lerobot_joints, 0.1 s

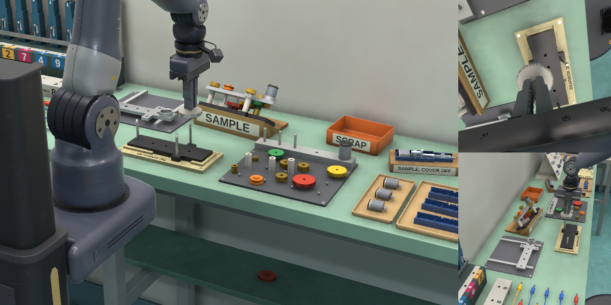R joints 7 20 105 0 55 83, 413 -41 128, 1 0 -100, -100 0 -1, 7. Torso joints 561. Base. Camera -1055 -851 782, 82 39 -42, 44 -90 1
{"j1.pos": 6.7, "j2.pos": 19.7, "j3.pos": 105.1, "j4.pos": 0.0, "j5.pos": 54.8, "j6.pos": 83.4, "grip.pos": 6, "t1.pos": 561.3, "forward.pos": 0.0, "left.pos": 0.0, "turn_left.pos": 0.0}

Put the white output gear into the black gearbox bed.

{"j1.pos": -0.6, "j2.pos": 19.3, "j3.pos": 109.3, "j4.pos": 0.5, "j5.pos": 51.0, "j6.pos": 90.5, "grip.pos": 0, "t1.pos": 561.3, "forward.pos": 0.1, "left.pos": 0.0, "turn_left.pos": 0.0}
